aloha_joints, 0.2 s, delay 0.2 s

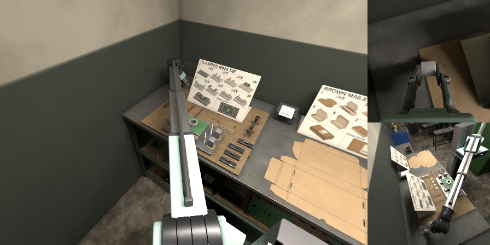R joints 51 88 286 278 -25 -71 -122, 674 -901 60, -12 -49 -86, -97 24 0, 29. Torso joints 658. Base. Camera 1 102 792, 41 -59 -70, -83 -56 0
[0.882, 1.540, 0.286, 0.278, -0.438, -1.234, -2.128, 0.31, 0.658, 0.000, 0.000, 0.000]

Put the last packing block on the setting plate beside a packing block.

[0.878, 1.561, 0.284, 0.276, -0.436, -1.290, -2.071, 0.19, 0.658, 0.000, 0.000, 0.000]
